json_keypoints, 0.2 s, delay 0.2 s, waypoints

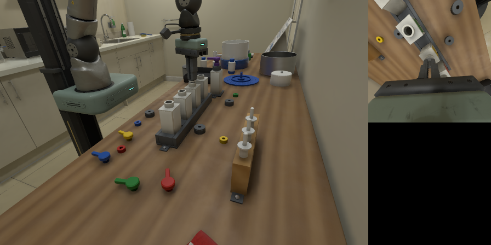R 497 11 145, 0 0 -100, -86 50 0, 6. Base. Camera 727 -604 330, -36 80 -49, 93 37 -7
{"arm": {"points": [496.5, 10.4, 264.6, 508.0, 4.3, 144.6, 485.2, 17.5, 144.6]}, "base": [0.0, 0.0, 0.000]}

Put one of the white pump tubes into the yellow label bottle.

{"arm": {"points": [496.4, 10.6, 259.6, 505.2, 5.9, 139.6, 487.9, 15.9, 139.6]}, "base": [0.0, -0.5, 0.000]}
